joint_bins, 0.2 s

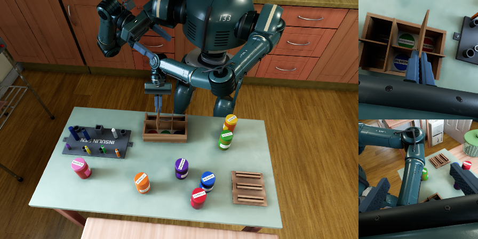R joints 49 39 -11 125 -69 83 -17, 349 -95 433, 3 92 -40, 100 -1 4, 110. L joints 81 -13 -103 92 -126 102 129, 385 -101 127, 52 22 -82, 39 -92 0, 2. Torso joints 435. Base. Camera 934 245 909, -55 -24 -80, -42 91 1

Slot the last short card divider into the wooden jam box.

128 128 128 127 128 128 127 255 124 127 123 124 125 124 128 0 128 128 128 128
